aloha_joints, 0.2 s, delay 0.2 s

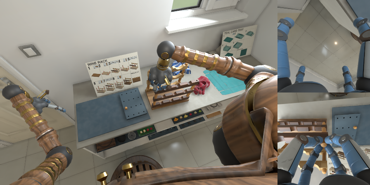R joints 68 71 -96 128 71 -98 17, 520 -284 291, 0 0 -100, 74 67 0, 14, tips 0 -17 177, 17 0 177, 0 17 177, -17 0 177. L joints 17 22 8 91 -3 -113 64, 638 479 125, 0 0 -100, 0 -100 0, 195, tips 0 110 179, 110 0 179, 0 -110 179, -110 0 179. Torso joints 550. Base. Head -18 56. Camera 105 -22 942, 53 -17 -83, -30 -95 0
[0.301, 0.387, 0.140, 1.582, -0.057, -1.964, 1.117, 1.00, 0.000, 0.110, 0.179, 0.110, 0.000, 0.179, 0.000, -0.110, 0.179, -0.110, 0.000, 0.179, 1.195, 1.231, -1.671, 2.236, 1.241, -1.704, 0.301, 0.07, 0.000, -0.017, 0.177, 0.017, 0.000, 0.177, 0.000, 0.017, 0.177, -0.017, 0.000, 0.177, 0.550, 0.000, 0.000, 0.000, -0.307, 0.979]

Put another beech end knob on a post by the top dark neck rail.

[0.301, 0.387, 0.140, 1.583, -0.057, -1.964, 1.117, 1.00, 0.000, 0.110, 0.179, 0.110, 0.000, 0.179, 0.000, -0.110, 0.179, -0.110, 0.000, 0.179, 1.199, 1.220, -1.690, 2.230, 1.220, -1.693, 0.296, 0.00, 0.000, 0.001, 0.167, -0.010, -0.002, 0.159, 0.002, -0.009, 0.160, 0.009, 0.001, 0.161, 0.550, 0.000, 0.000, 0.000, -0.307, 0.979]
